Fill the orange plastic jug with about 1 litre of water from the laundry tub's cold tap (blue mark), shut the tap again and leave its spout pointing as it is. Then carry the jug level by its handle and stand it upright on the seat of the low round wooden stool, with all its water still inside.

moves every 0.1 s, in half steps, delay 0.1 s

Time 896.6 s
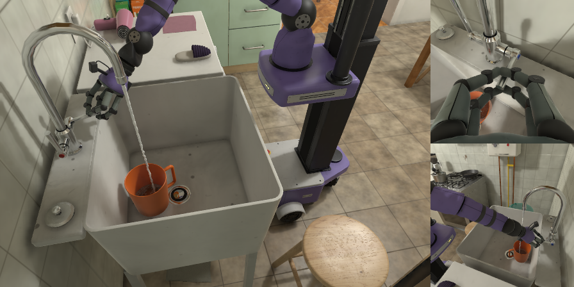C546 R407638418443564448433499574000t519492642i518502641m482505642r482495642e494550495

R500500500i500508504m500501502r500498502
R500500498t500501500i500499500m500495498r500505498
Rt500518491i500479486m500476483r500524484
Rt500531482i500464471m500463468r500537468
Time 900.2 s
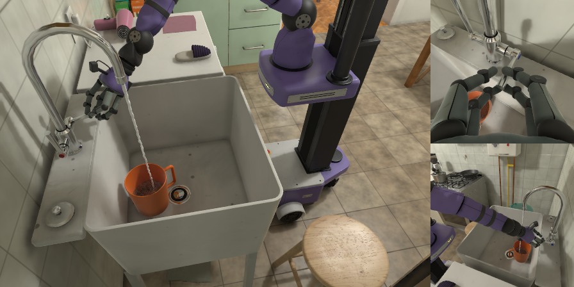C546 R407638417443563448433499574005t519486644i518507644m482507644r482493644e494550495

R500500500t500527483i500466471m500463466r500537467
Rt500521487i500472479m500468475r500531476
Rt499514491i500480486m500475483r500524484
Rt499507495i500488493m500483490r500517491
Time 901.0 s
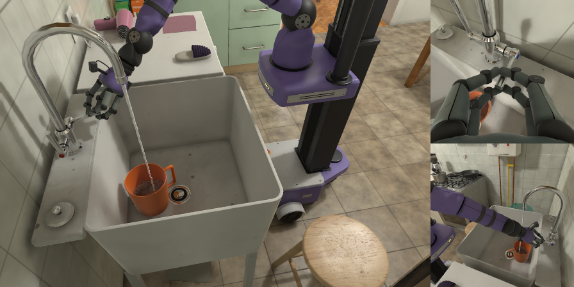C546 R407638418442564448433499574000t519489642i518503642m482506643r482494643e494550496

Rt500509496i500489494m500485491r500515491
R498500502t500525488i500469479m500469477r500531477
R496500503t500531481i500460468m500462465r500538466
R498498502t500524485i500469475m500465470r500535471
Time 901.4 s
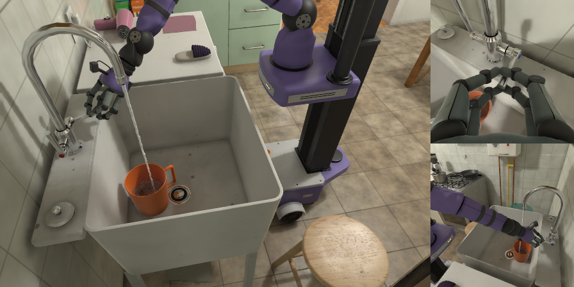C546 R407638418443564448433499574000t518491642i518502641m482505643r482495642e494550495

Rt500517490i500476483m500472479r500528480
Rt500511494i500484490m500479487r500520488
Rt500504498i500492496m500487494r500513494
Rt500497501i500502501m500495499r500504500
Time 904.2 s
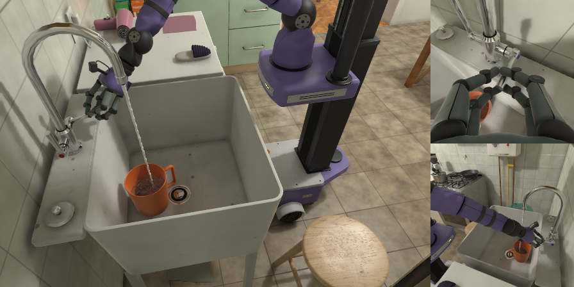C546 R407638418443563448433499574001t518487643i518504643m482506644r482493644e494550496

R502500502t500523488i500472481m500470478r500530479
R498500502t500532481i500461468m500461465r500538466
R497498505t500525484i500468473m500464468r500535469
Rt500518489i500475482m500471478r500529479
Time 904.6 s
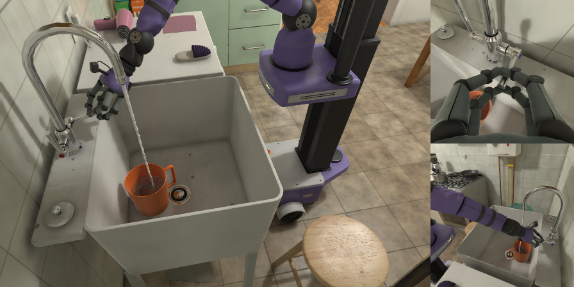C546 R408638417443564448433499574000t518492642i518501641m482504642r482495642e494550495

Rt500511493i500483489m500478486r500521487
R500500500t500505497i500491495m500486493r500513493
Rt500498500i500501500m500495498r500505499
Rt500493503i500509505m500502503r500498503
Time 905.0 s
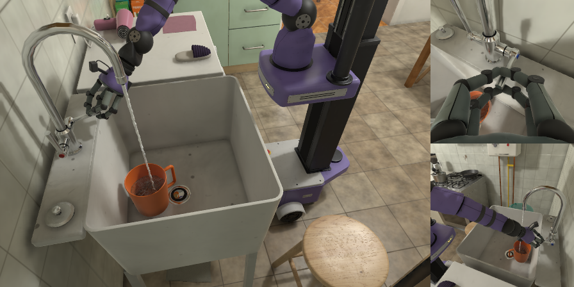C546 R407638418442564448433499574000t518491642i518502641m482505642r482495642e494550496

R502498498i500508504m500502502
R504498497t500500501i500501501m500497499r500503499
Rt500517492i500479487m500478485r500522485
Rt500529483i500464472m500464470r500536470
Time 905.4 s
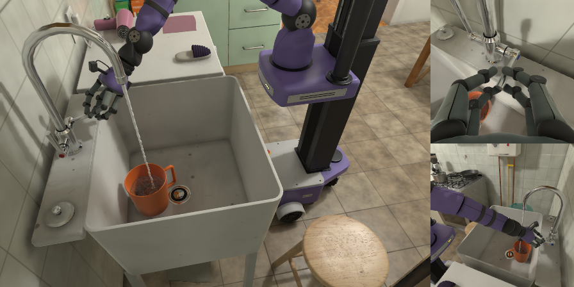C546 R407638418442563448433499574006t518485645i518507644m482507644r482493644e494550496

R500500500t500528481i500465470m500463466r500537466
R500500498t500521487i500473479m500469476r500531476
R501498496t500514492i500480488m500476485r500524485
Rt500507496i500489494m500484492r500516492
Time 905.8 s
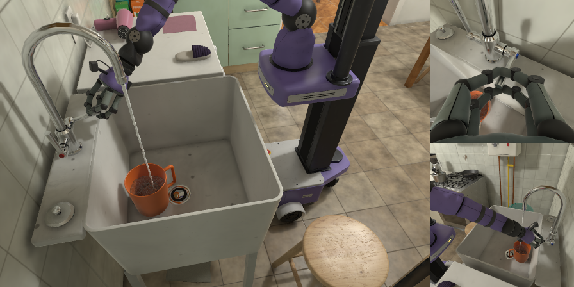C546 R407638418443564448433499574000t518492642i518501641m482504641r482495641e494550496

Rt500500499i500498500m500492498r500507498
Rt500494502i500507504m500501502r500498502
Rt500494502i500508504m500502502r500498502
Rm500501501
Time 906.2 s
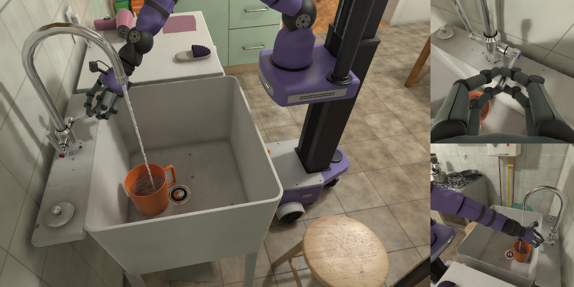C546 R407638418443564448433499574000t518489643i518503642m482506644r482494643e494550495

R498502502t500512494i500484490m500481488r500519489
R497506507500500498500t500527485i500466475m500465473r500535473
R497508505t500530481i500462468m500461465r500539465
R498506502502500498500t500522487i500471478m500467473r500533473
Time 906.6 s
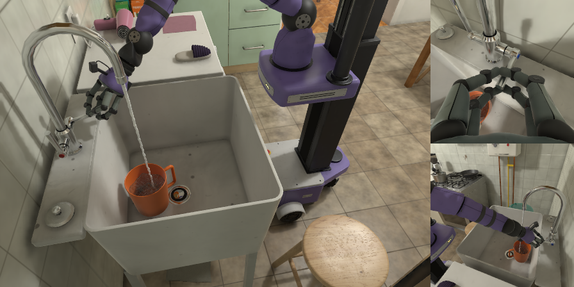C546 R407638418443564448433500574000t518491642i518501641m482505643r482495642e494550496

Rt500516491i500480486m500474482r500525482
R504504501t500509495i500488494m500482490r500518490
R502498500t500502499i500497499m500490496r500509496
R496482501503502495500t500495502i500506503m500500501r500501501
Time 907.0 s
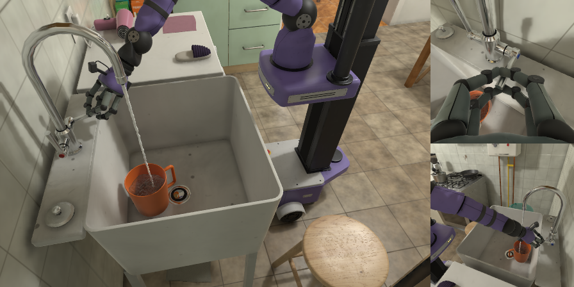C546 R407638418443564448433500574000t518491642i518501641m482505642r482495642e494550494

R486462500505502493500t500494502i500509504m500502502r500498502
R473444496505500493500t500495502
R457438494507500493500t500508497i500490495m500487493r500515492
R444444492507500493500t500523488i500470480m500468478r500536476
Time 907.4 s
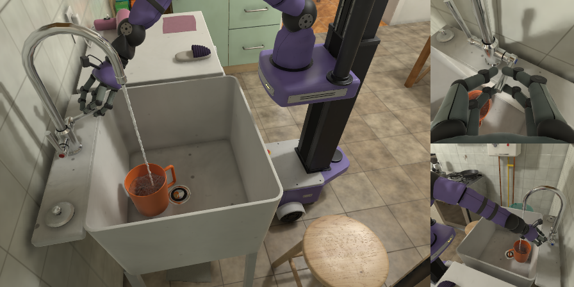C546 R404632417446568451433501574007t518485644i518508644m482507644r482489646e499546484

R442456490507502495500t500531480i500460467m500457464r500547461
R448474494505502495500t500525484i500467473m500465470r500541466
R458488488504500497500t500518489i500475482m500473479r500534475
R471496484t500512494i500483490m500481488r500526484
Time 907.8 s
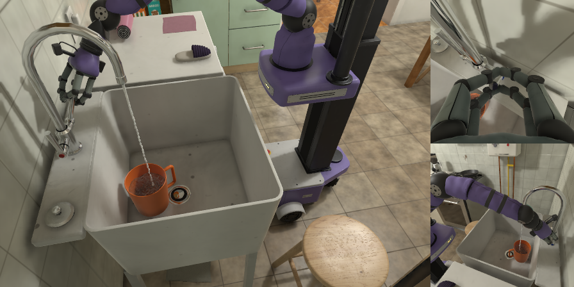C546 R393624418450574455433501575000t518492642i518501640m482501641r482492644e498553473

R483500484t500510495i500485492m500482490r500524487
R492502487t500522487i500470478m500467475r500538473
R498502486t500527483i500465472m500460468r500542467
R498502486t500527483m500458467r500541468
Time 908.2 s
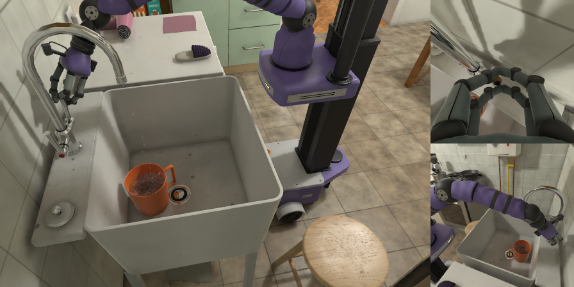C546 R389623416451575456433500574000t519492642i518501641m482504642r482495642e496557471

R496502488t500527483i500465472m500458468
R495502491t500527483r500541468
Ri500464472m500455466
Rt500528483r500542467
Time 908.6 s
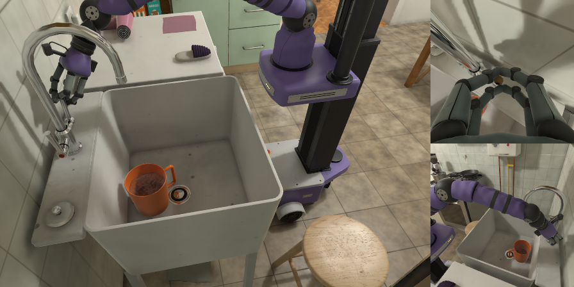C546 R389623416451575456433500574000t519492642i518501641m482505643r482496643e496557471

Rm500457468r500542466
R502504490t500523487i500470479m500462474r500536475
R509504491t500509497i500489495m500483492r500515492
R509502491t500492502i500513503m500509501r500490501
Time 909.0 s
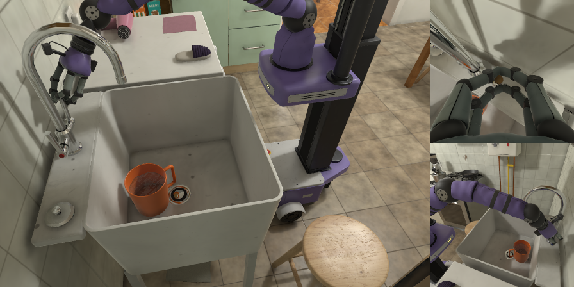C546 R389623416450575456433500575000t519492643i518502642m482505645r482496644e496557471

Rt500487503i500519504m500516502r500484502
hold
Rr500489501
Rr500495500
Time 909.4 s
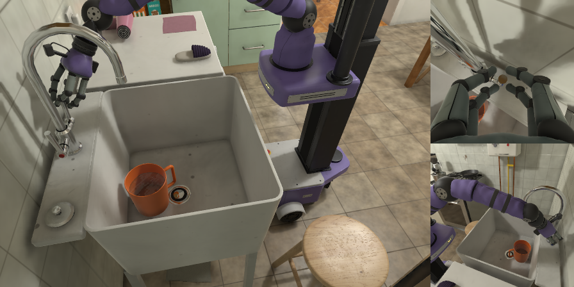C546 R390623415450575456433500575019t519481646i518516646m482517646r482484646e497556471

R500500502
R509490507t500497500i500504500m500504500r500496500
R518478513
R525470517500510500500
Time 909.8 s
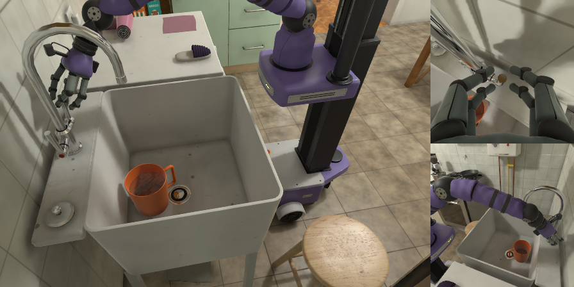C546 R391623416450574455433500575026t519479647i518521647m482521647r482479646e498554472

R527472518500520500500m500501500
R537482519500526500500
R546500523500530502500
R560524523499526504500
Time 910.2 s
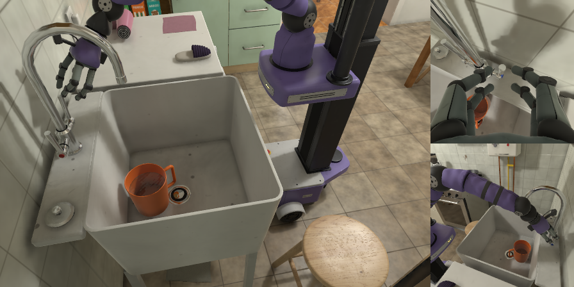C546 R397617420445574462443500582032t519476647i518524647m482524647r482476646e506545470

R572548524497520505500
R577566525497516505500
R578572521499512506500
R578576519499508506500
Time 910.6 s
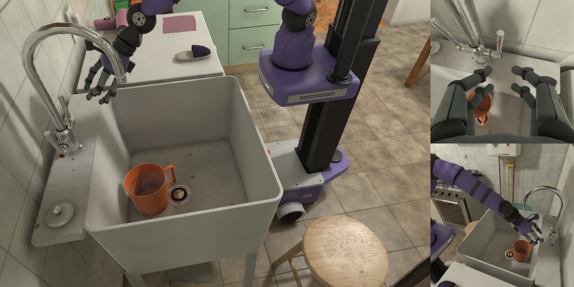C546 R412627426436571470458501591032t519476647i518524647m482524647r482476646e516536471

R577578515499504506500
R572580509499500504500
R569584504497496505500
R565586500497492507500e456538505
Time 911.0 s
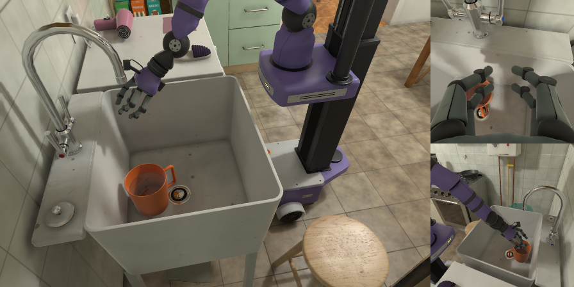C546 R429644429432568472461500592032t519476647i518524647m482524647r482476646e512536478

R564586494497490507500e454548493
R561588489497486505500e446558492
R557592489497482505500e442570492
R554592486497480505500
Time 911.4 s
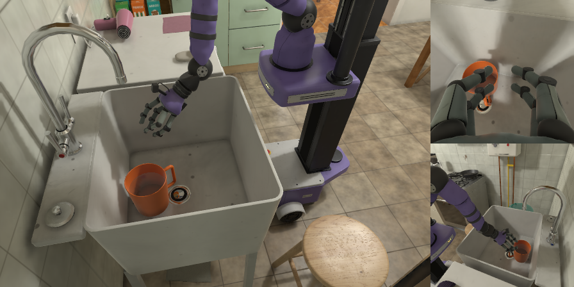C546 R443664428432564465454500589032t519476647i518524647m482524647r482476646e501547478

R554592482499478504500
R550588484499478504500
R549582487496480503500
R537564490496486503500
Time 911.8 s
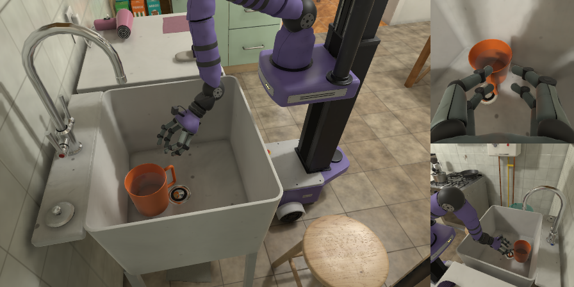C546 R455684424436561453440500580032t519476647i518524647m482524647r482476646e490566475

R523542494498490502500
R514522496
hold
hold
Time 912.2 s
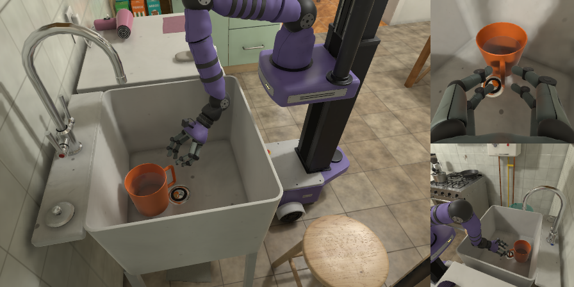C546 R461694422439559447434500575032t519476647i518524647m482524647r482476646e485577473

hold
R498512498500498500500t500501500i500499500m500499500r500501500
R493526495
R489536492500498500500
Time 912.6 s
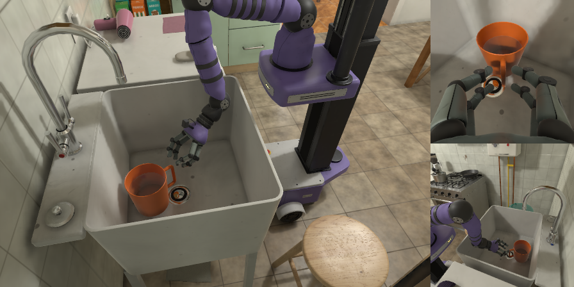C546 R461696422440559447434500575031t519476647i518524647m482524647r482476646e485578473

R486538488t500503500i500498500m500497500r500502500
R486534488t500505500i500495500m500495500r500505500
R488526490
R493514495t500503499i500496499m500496499r500503499
